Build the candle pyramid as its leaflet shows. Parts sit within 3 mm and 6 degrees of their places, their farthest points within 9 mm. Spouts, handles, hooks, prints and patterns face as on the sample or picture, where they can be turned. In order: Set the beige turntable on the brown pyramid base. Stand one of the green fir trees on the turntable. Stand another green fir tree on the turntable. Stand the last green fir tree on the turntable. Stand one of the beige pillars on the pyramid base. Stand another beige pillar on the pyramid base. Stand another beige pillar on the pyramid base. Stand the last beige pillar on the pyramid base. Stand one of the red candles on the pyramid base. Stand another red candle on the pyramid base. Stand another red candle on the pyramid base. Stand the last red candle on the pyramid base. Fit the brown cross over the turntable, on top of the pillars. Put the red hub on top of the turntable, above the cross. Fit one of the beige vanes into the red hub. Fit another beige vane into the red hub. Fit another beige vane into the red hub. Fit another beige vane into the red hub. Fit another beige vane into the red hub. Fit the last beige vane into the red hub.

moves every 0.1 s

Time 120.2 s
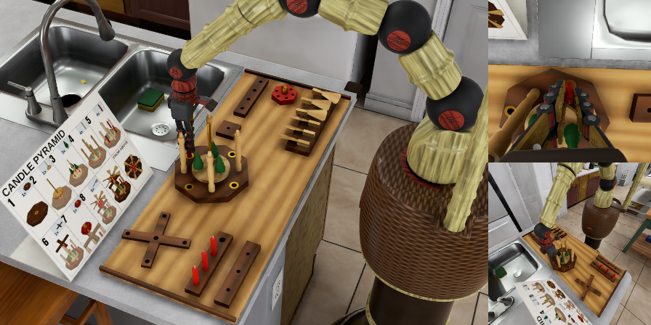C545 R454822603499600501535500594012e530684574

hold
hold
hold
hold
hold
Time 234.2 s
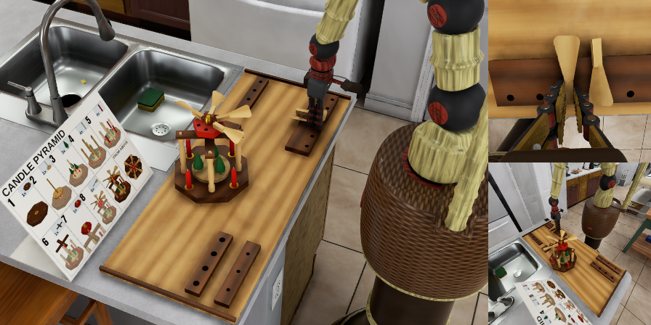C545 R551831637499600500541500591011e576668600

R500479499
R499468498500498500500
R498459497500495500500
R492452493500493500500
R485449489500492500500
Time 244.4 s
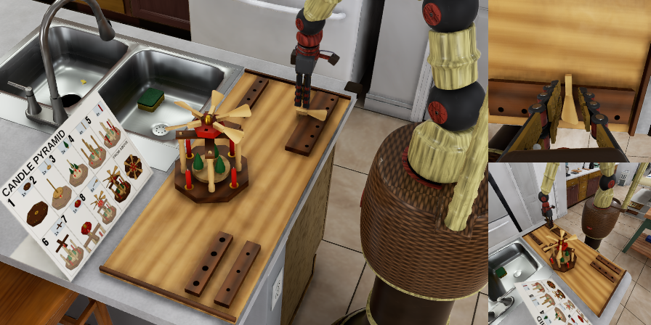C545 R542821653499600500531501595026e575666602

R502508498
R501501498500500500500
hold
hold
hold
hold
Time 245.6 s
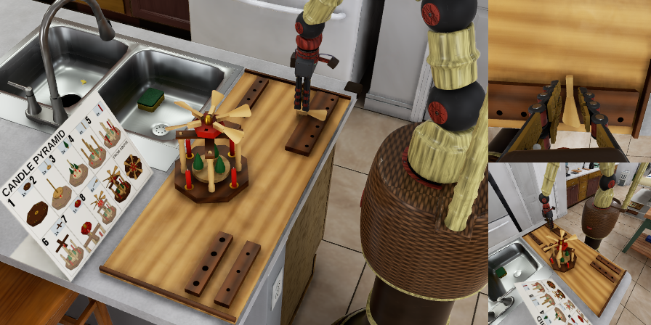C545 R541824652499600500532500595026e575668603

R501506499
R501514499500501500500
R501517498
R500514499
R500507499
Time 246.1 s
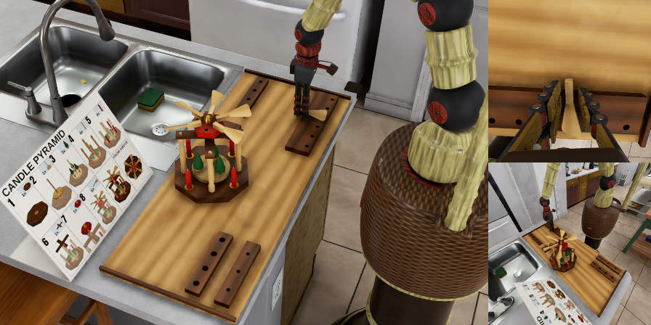C545 R541831652499600500533501594026e573673606

R501501498
hold
R501498498501500500474
hold
R501499499500500500500
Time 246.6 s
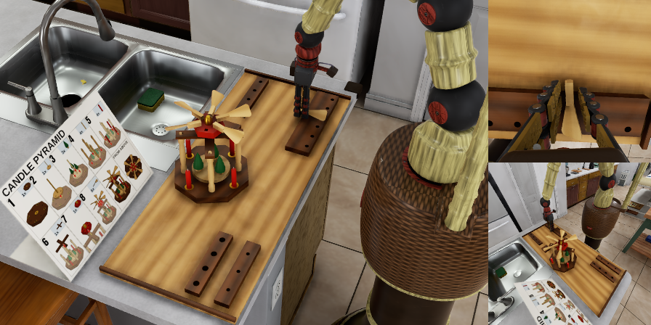C545 R541832652499600501533500594026e572673606

hold
R501498499
hold
hold
hold
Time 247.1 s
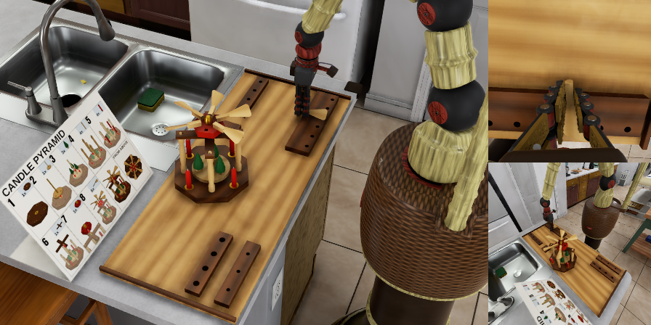C545 R542832652499600500533500594012e573673606

R500497498
R500490499
R501481499500501500500
R501470498500504500500
R499462497500508500500
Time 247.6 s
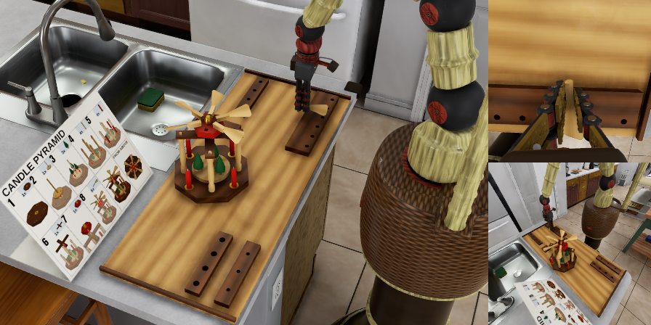C545 R542827652499600500534500594012e575668603

R495455493500512500500
R490452489500515500500
R484453482500516499500
R478458475500516499500
R473466470500516500500
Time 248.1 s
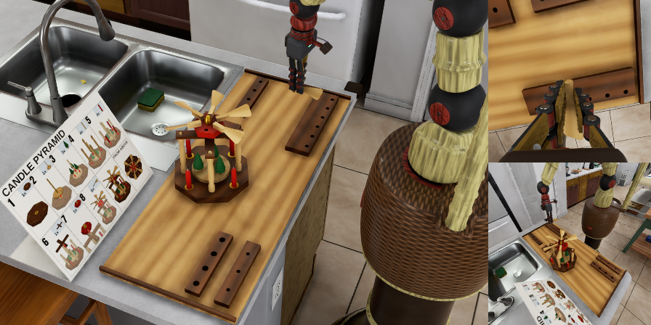C545 R536803646499600502557499582012e578654589

R469471467500515500500
R468475464499515500500
R467476464499516500500
R467476464499516500500
R467476464500516500500
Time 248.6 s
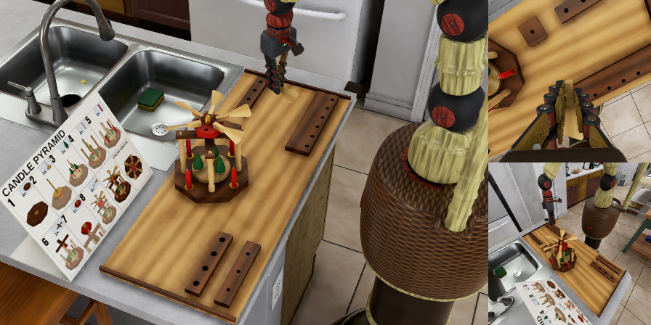C545 R519789629500600502578498563012e575647575

R467476464500516500500
R467476464500515500500
R468477464499515500500
R468477464499516501500
R467476465500516501500
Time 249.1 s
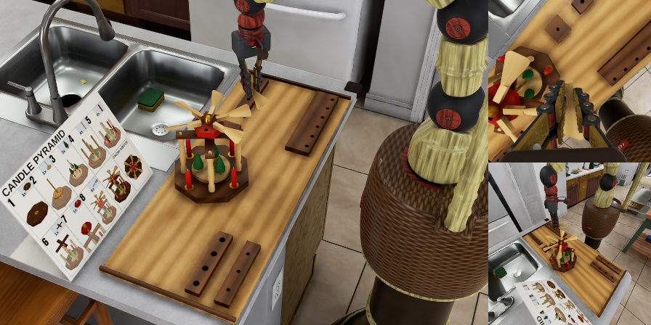C545 R498775608501600502594498534012e572644565

R468476465500516500500
R468477465499515500500
R468478465499515500500
R467480466499515500500
R468485466500515500500
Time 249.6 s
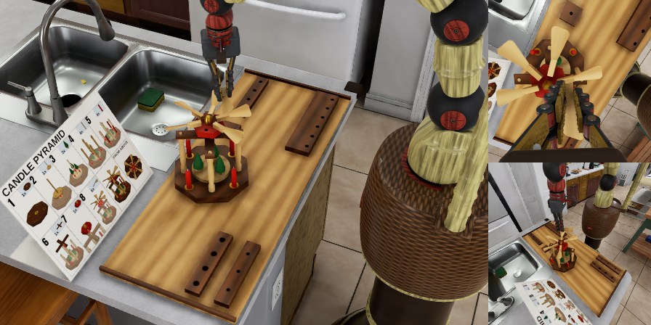C545 R480764589503600502600497506012e565644558

R472499470500514500500
R478514475499513501500
R487528485499512501500
R495532494500511501500
R500528499500509500500
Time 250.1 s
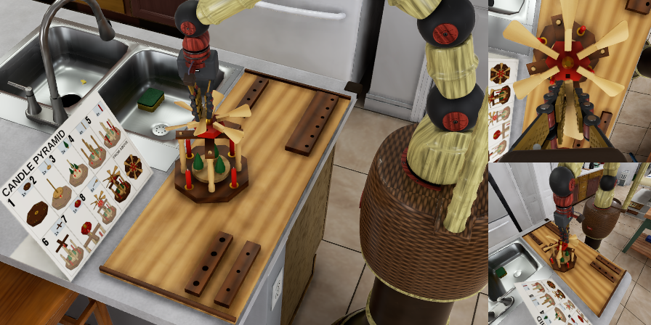C545 R468773578504600501598497482012e555650555

R502519500500506501500
R502509500500503501500
hold
hold
hold
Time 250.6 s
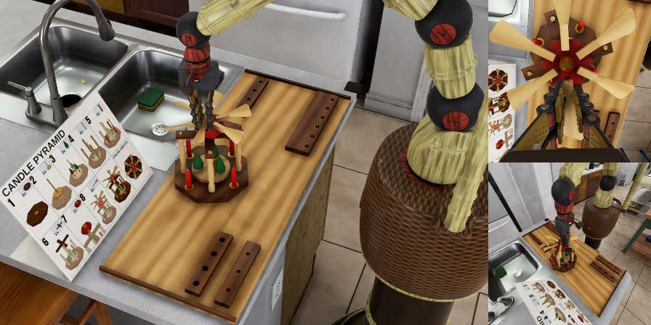C545 R468778577503600501597497476012e553652556

hold
hold
R502498502
R503498503
hold
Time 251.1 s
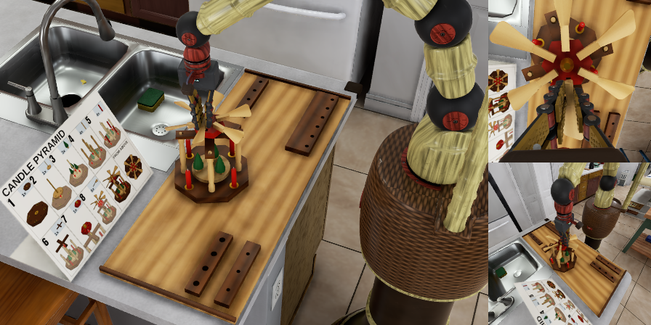C545 R468778578503600501597497476012e553652556

hold
hold
R500503500
R500507500499500500500
R500508501
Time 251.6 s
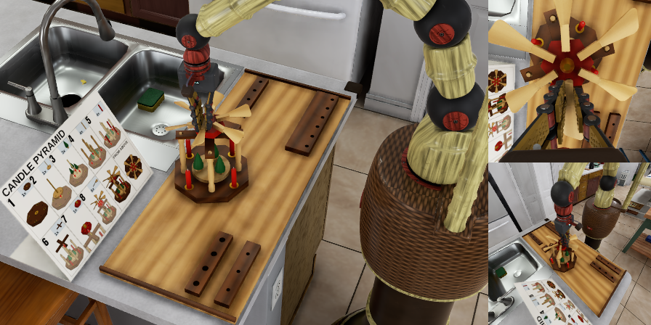C545 R468781578503600500597497476012e552653556

R501505501500500501500
R503504500503500502500
R503505499505500502500
R503507499505500501500
R502509500504500500500
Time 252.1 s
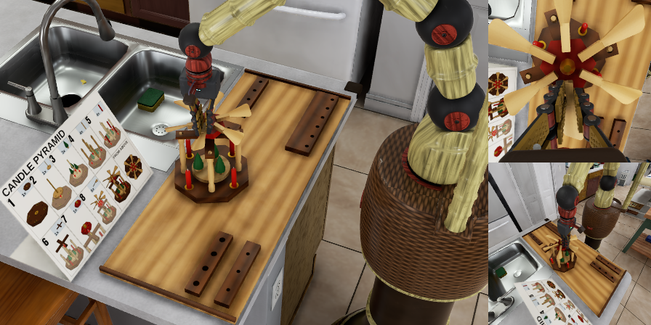C545 R468784577501600507597501476012e552654555

R502510501503500499500
R503510502
R504509502
R504507501
R503503501499500500500
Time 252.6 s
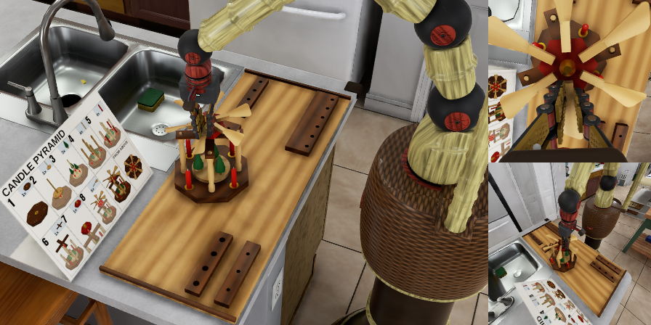C545 R468786577502600509597500476012e550655554

R502499502498500500500
R502497503496501501500
R502496502495501501500
R502496502495500501500
R502496501496500501500
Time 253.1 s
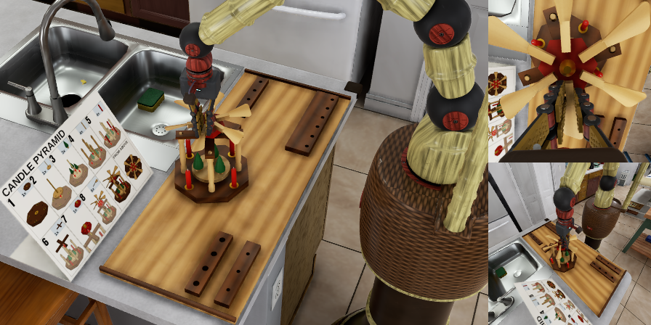C545 R468785578501600501597500476012e551654556

hold
hold
hold
R502497501499500501500
R502497502498500502510
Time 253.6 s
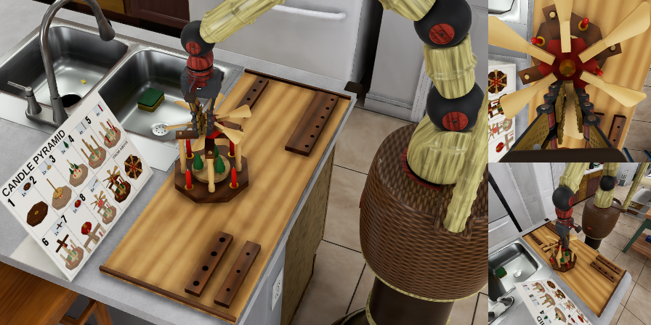C545 R468785578499600499597500476012e552654557

R502497502498501502505
hold
hold
hold
hold
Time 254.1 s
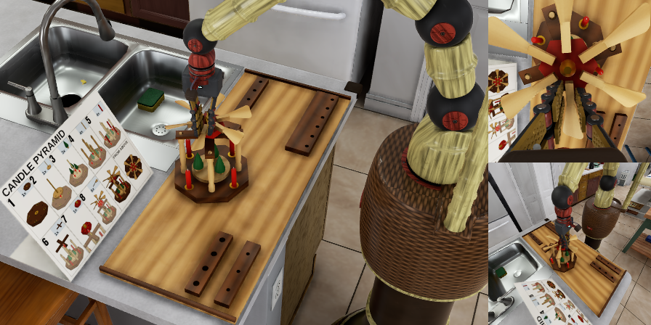C545 R468785578498600498597501475017e552654557

R502497500
R502490501
R502482501500500500540
R503473500500500500540
R506469499500500500540
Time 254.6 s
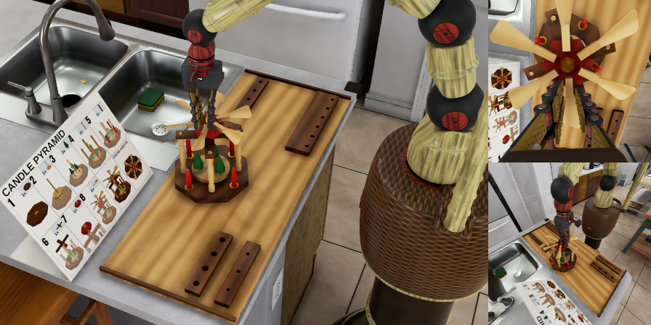C545 R469777578498600498597502475017e555651556

R514465498500500500540
R524466496500500500540
R532473494500500500539
R534481493
R527488494
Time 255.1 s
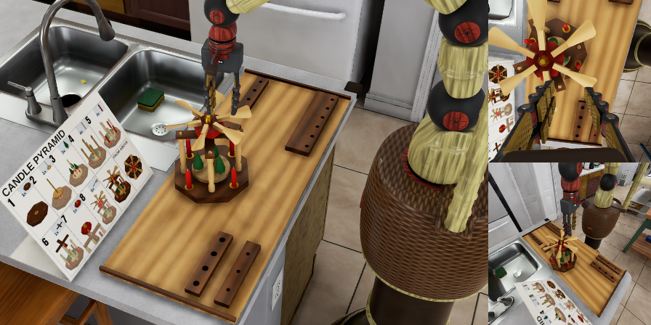C545 R482763574497600499597503475050e571641552

R518493497
R509497499
hold
hold
hold
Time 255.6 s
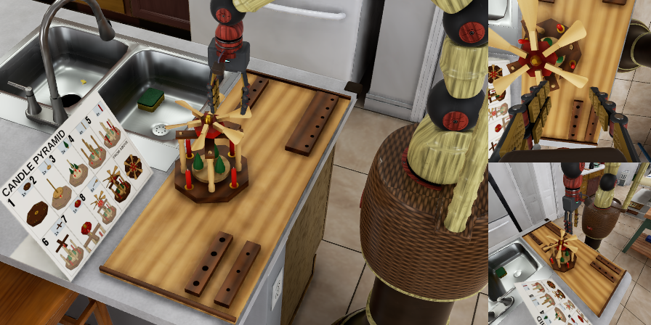C545 R485762574498600499597502475060e574639552

hold
hold
hold
R502498500
hold
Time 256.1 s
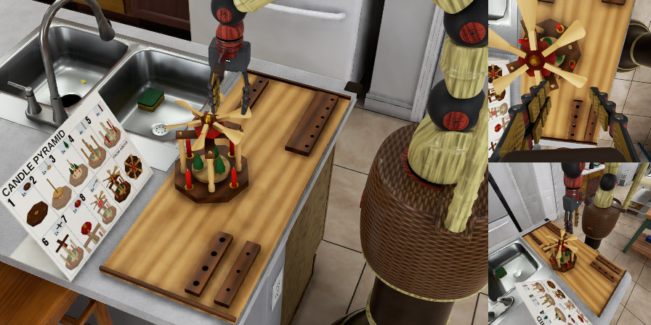C545 R485762573498600499597502475060e575639551

R502498501
hold
hold
hold
hold
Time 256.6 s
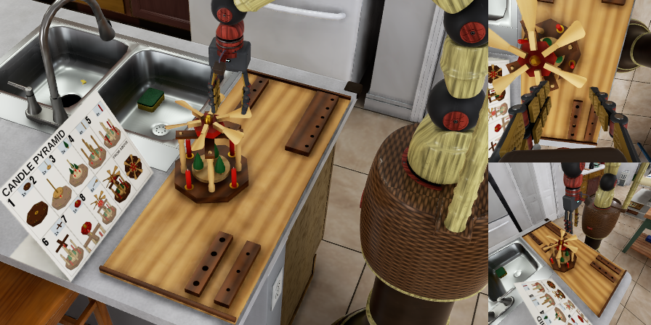C545 R486762574498600499597502475060e575639551

done
